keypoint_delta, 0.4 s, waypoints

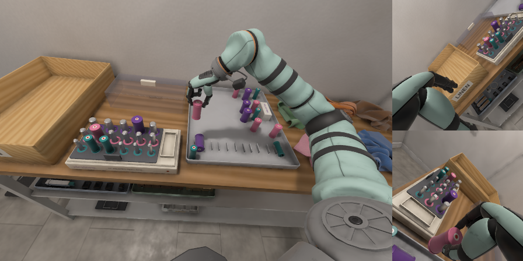R 33 303 397, 1 100 0, -99 1 15, 16, tips 12 19 104, 12 57 105, 5 38 53. L -538 204 25, 0 100 0, -6 0 -100, 81, tips 13 10 103, 18 -89 104, 3 -90 105. Base. Head -27 37. Camera 1298, 7 73 68, 100 -9 0

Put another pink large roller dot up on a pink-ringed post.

R342500451483500505513500495t502511497i502490497m500500500 L499500500501501499501501499 B500500500
